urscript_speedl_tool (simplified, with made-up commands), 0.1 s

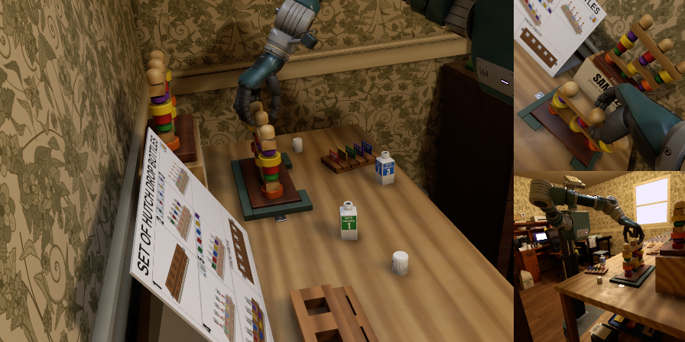R -28 391 1033, 0 100 0, -92 0 -39, 41, tips 15 19 124, 24 75 126, 6 74 125, -10 40 65, -21 39 58. Base. Camera 572, -5 45 89, 100 10 0

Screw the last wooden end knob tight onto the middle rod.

speedl(in_tool([0.000, 0.000, 0.000, 0.04, -0.02, -1.39]), a=5)
rq_move(146)
set_thumb([0.000, 0.000, 0.000])
set_index([0.000, 0.000, 0.000])
set_middle([0.000, 0.000, 0.000])
set_ring([0.000, 0.000, 0.000])
set_little([0.000, 0.000, 0.000])
set_base([0.000, 0.000, 0.00])
